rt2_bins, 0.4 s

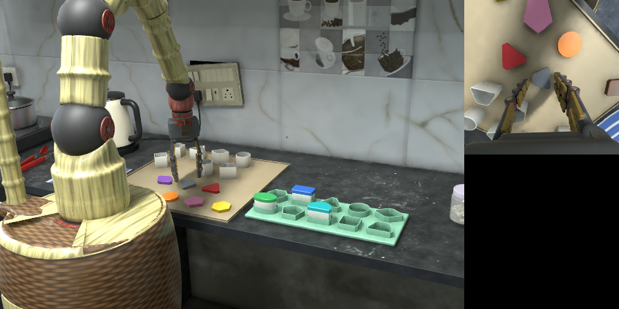R 542 130 51, -1 0 -100, -69 72 0, 59. Camera -730 -866 709, 79 51 -35, 53 -85 -5

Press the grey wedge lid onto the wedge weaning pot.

0 129 127 115 128 128 128 140
